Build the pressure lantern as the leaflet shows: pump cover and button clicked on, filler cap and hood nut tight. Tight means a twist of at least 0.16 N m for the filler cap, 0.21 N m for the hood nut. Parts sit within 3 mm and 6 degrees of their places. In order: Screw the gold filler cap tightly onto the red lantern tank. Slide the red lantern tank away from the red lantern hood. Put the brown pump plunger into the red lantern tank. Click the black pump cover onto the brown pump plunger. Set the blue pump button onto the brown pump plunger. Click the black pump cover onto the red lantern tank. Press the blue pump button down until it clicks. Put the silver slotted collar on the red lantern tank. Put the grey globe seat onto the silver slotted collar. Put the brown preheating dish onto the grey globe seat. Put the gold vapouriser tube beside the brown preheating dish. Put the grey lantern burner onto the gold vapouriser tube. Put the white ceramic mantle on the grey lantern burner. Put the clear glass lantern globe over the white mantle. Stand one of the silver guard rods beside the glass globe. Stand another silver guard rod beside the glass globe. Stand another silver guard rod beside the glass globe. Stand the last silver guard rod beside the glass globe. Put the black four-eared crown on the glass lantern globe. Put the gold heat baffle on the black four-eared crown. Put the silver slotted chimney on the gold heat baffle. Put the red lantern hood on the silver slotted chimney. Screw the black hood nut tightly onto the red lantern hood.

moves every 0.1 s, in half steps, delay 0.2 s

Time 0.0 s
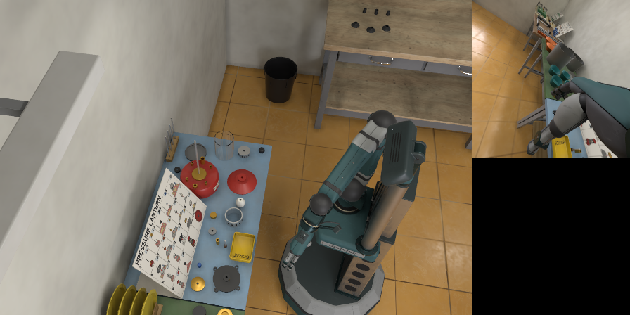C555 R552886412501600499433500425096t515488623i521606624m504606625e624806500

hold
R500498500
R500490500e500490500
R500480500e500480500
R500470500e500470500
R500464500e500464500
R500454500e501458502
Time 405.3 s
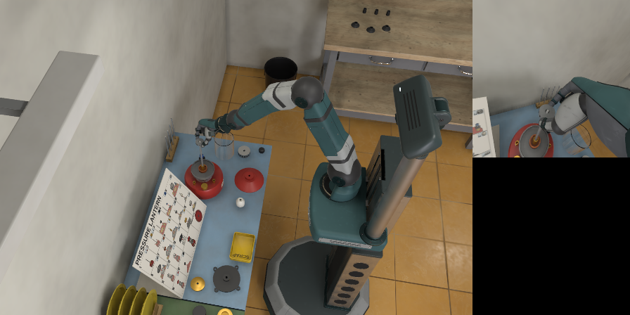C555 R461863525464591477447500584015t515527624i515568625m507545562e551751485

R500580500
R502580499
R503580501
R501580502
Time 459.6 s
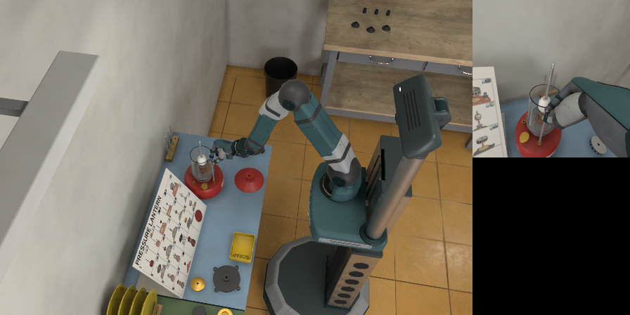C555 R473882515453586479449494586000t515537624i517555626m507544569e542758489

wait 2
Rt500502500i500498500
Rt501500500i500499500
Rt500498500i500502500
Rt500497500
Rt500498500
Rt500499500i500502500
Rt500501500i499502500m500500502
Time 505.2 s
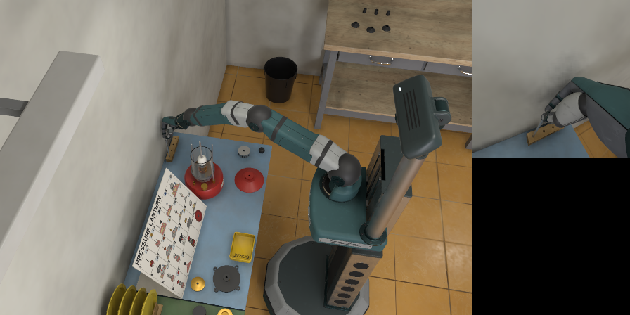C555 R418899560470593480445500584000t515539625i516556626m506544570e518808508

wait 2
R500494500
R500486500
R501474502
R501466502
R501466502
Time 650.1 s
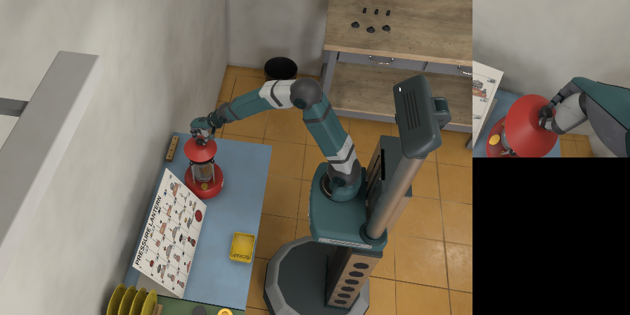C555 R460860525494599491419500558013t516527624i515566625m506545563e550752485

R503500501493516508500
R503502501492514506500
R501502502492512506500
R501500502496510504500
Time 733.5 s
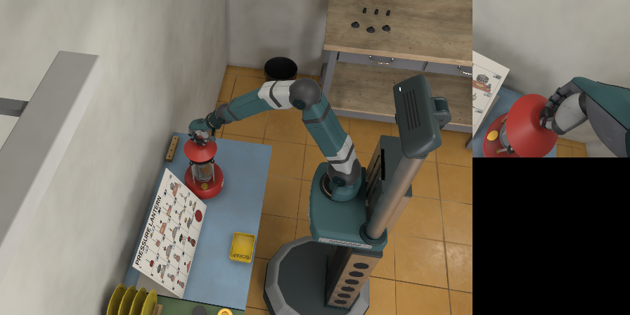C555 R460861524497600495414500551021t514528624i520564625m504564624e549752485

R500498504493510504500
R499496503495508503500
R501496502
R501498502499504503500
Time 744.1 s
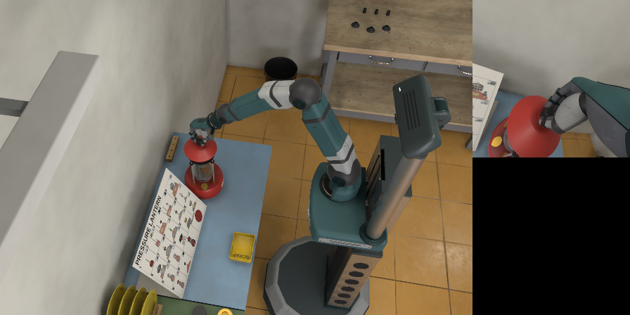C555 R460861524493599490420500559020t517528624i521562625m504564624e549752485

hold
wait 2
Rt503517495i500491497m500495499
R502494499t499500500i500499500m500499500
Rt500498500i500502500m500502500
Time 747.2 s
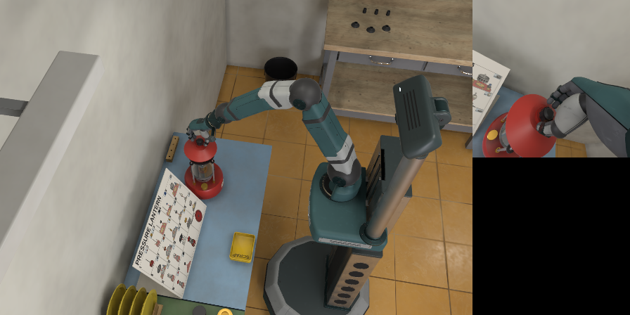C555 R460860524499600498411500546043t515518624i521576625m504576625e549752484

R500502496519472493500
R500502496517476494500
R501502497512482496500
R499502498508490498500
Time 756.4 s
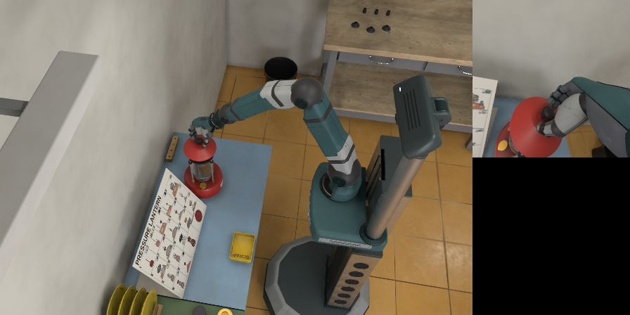C555 R460860524486598485426500567043t515518625i521576625m504575625e550751485

R497502499514476488500
R496502497517472489500
R496502497517470489500
R496500497517470489500
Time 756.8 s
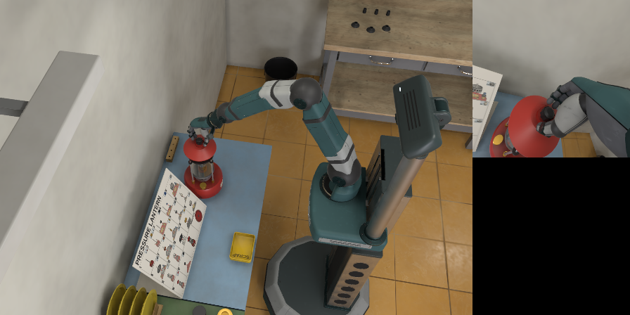C555 R460860524494599491418500558043t515518625i521576625m504575625e550752485

R498502496518470491500
R498502496519470493500
R498502496520470495500
R498502496520472495500
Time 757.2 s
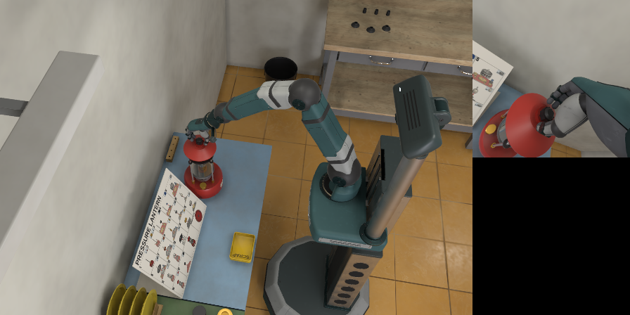C555 R459860524502600503408500539043t515518625i521576625m504575625e549752484

R501502497518474496500
R501502497516478497500
R499500498513484498500
R499502498508490498500
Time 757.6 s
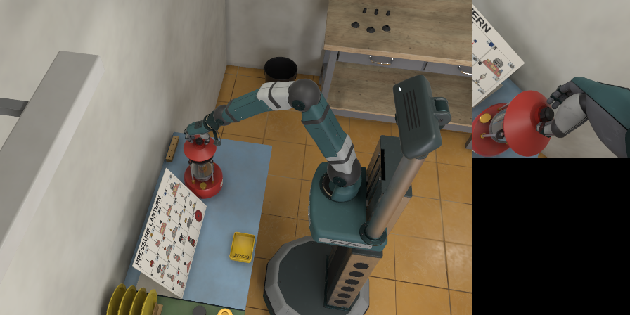C555 R459861524504598518402500520043t515518625i521576625m504575625e548752484

hold
hold
hold
hold
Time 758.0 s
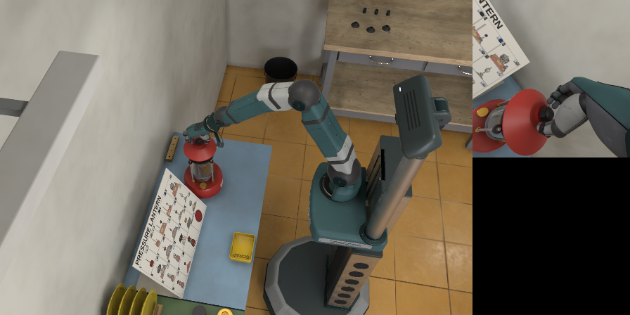C555 R459861524503597524401500512043t515518625i521576625m504575625e548752483

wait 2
Rt500505500i500496501m500496501
hold
Rt500505500i500495500m500495500
Rt500505500i500493500m500494500
Rt500505500i500493500m500494500
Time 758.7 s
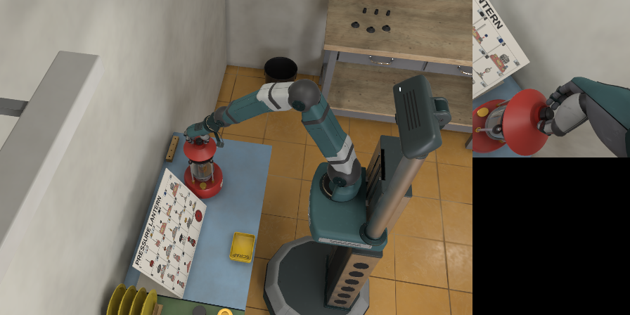C555 R459861524503597524401500512035t515522625i521572626m504572626e548752484

Rt500505500i500494500m500495500
Rt500505500i500493500m500494500
Rt500501499i500497499m500499499
Rt501514496i499490497m500496498
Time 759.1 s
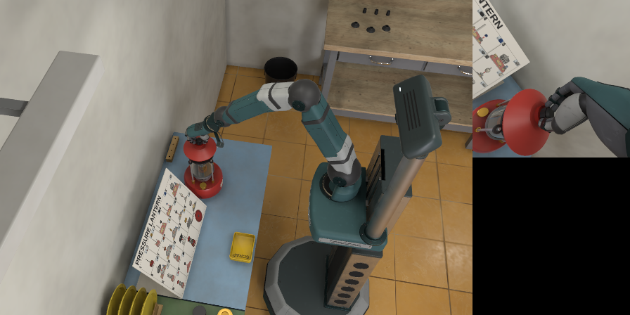C555 R459861524503597524401500512025t515526625i521566626m504566626e548752484

Rt502527490i499483493m500492496
Rt504535485i499477490m501488495
Rt503528490i499482493m501491496
Rt502524492i499485495m501492497
R500498500500502500500t503527490i499483493m500491496
R501498502497504499500i499483494
R501498502494508501500t503529489i499482493
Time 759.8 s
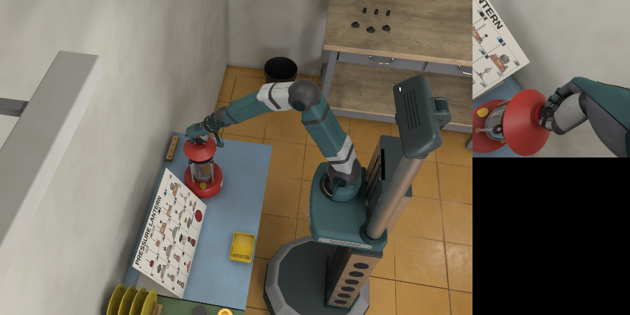C555 R459861524503597524401500512021t515528624i521563625m504565625e548752483

R499498503492510502500
R499498503492512502500m501490496
R499498503491512500500t505532487i498480492m501489496
R499498503491512500500t505533486i498479491
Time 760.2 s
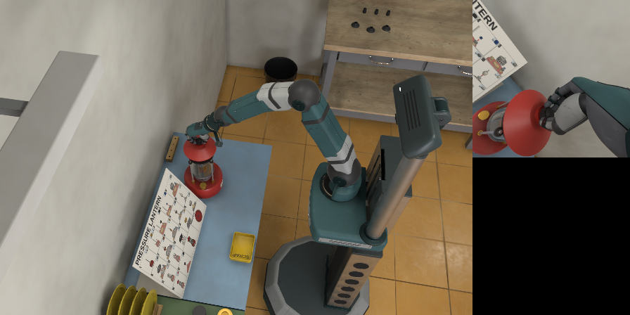C555 R459861524503598520402500518021t514528624i522563625m504564625e548752484

R499498503494510501500
R501498502496506502500t506534486
R501498502
hold
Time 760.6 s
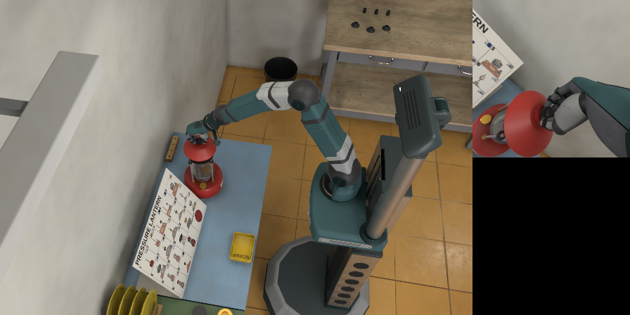C555 R459861524504599514403500525020t514528624i523562625m504564625e548753484

hold
hold
Rt507533486
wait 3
R500498500497502499500t508533486i496479491
R500498500497504499500
R501498502496506500500
R502498504495508503500
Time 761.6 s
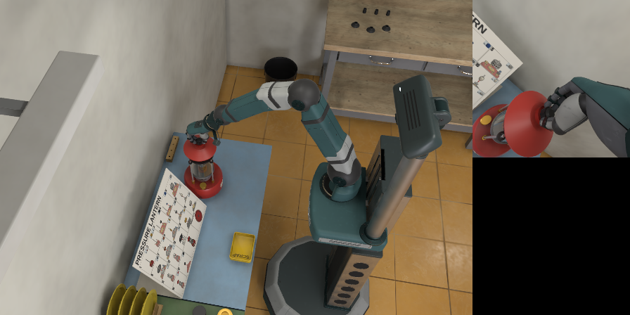C555 R459861524503599513403500526021t513528624i521563625m504565625e548753484

R503498505492510502500
R503498505492512502500
R503498505492512502500t510534486
R503498505495510503500
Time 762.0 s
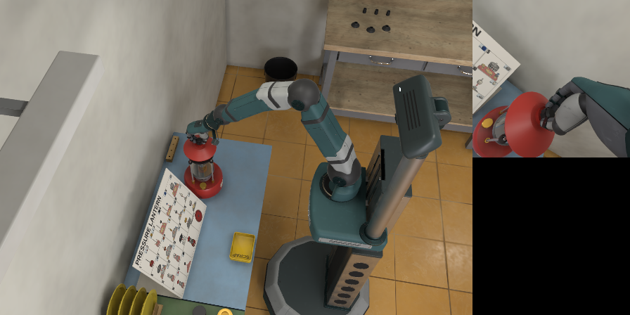C555 R459861524503600509405500531021t512528624i519563625m504564625e548753484

R502498504496508502500
R502498504496506502500
Rt512534486
hold
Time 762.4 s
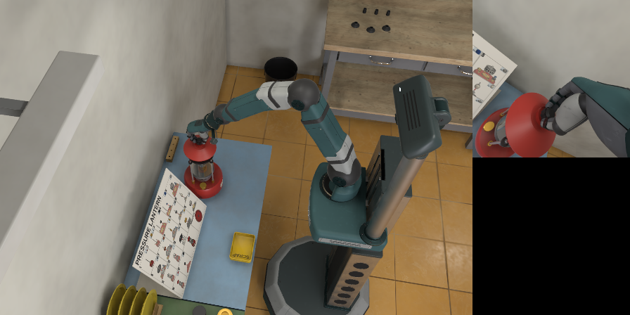C555 R459861524502600506407500536021t511528624i519563625m504564625e548753484

hold
hold
Rt513535486
R504496507
hold
hold
hold
Rt513535485
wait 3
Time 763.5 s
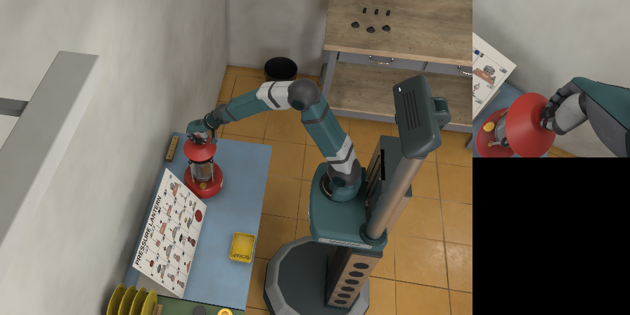C555 R459861524502600505407500537021t512528624i519563625m504564625e548753485

R503498505498504501500
R503498505496506502500
R503496505495510503500
R504498503492512502500
R504498503493512504500
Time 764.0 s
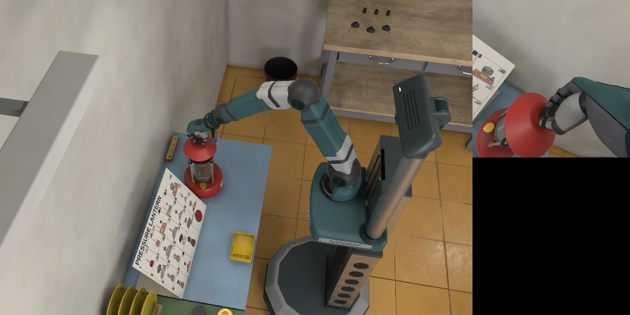C555 R459861525501600504408500539021t515527624i519563625m504563625e548753485

R504498503493512504500
R504496503493512504500
hold
R504498503496506502500
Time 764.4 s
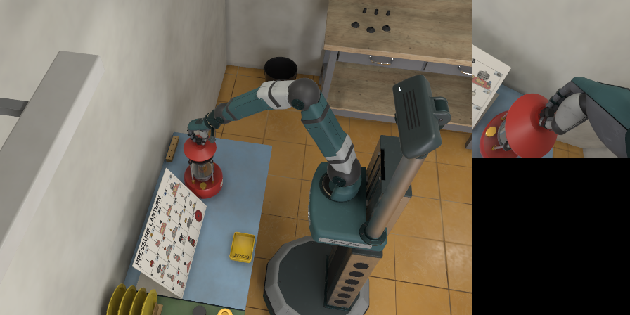C555 R459861525499600499411500546021t515528624i519563625m504563625e548753485

hold
hold
hold
hold
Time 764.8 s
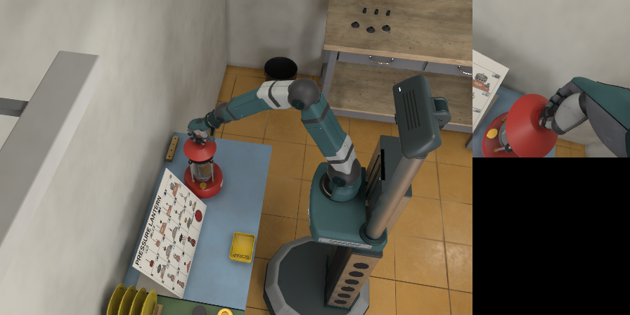C555 R459861525498600497413500548021t515528624i519563625m504563625e548753485

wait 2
R504498503498504501500
R504498503496506502500
R504496503495508503500
R504496504493512504500
R504498504493514504500
R504498503494512505500t508535485m500491497
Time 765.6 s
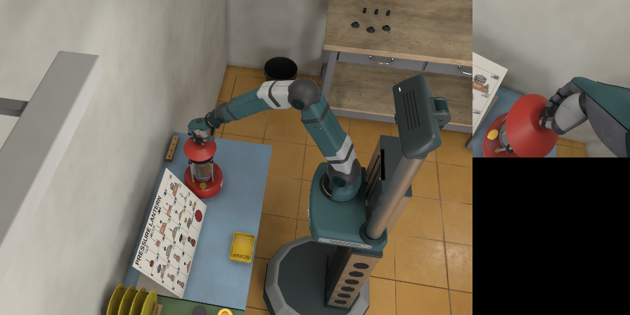C555 R459861525497600496414500551021t515528624i519564625m504563625e548753485

R504498503496510504500
R504496503495508503500
R504496503496506502500
hold
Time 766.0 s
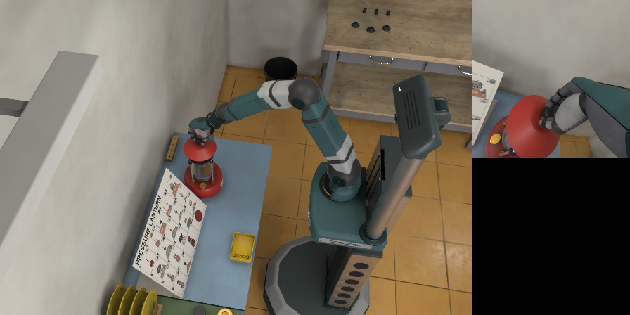C555 R459861525494599492418500557021t515528624i519563625m504563625e549753485

R504498503
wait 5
R504496503t504518495i501488497m500496499
Rt499500500i500499500m500499500
R502494504t500498500i500502500m500502500
Rt500496500i499504500m500504500
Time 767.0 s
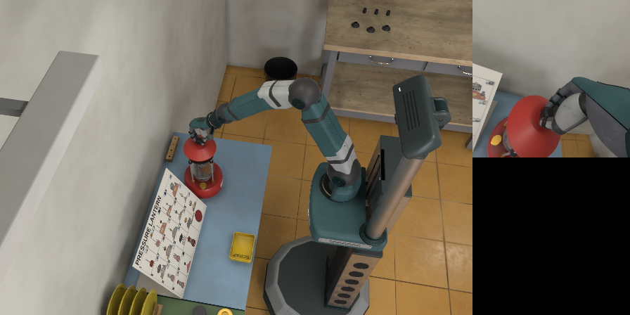C555 R459861525493599491419500559021t515528624i519564625m503563625e549752485

R503494501t501491499i500510499m500511499
Rt501490499i501511499m500510500
Rt501494500i502507500
R500500500t500499501m501503501
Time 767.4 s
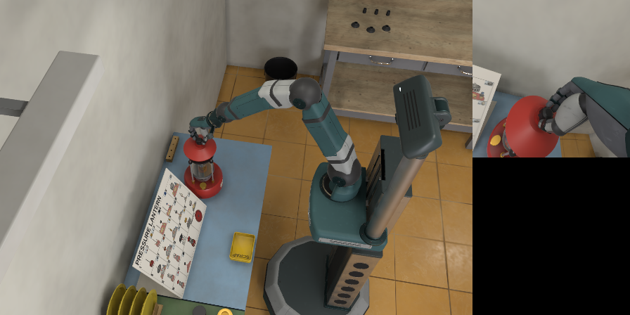C555 R459860525493599491419500559031t515523624i519569626m503568625e549752485

hold
Rt500502500i501499500
hold
hold
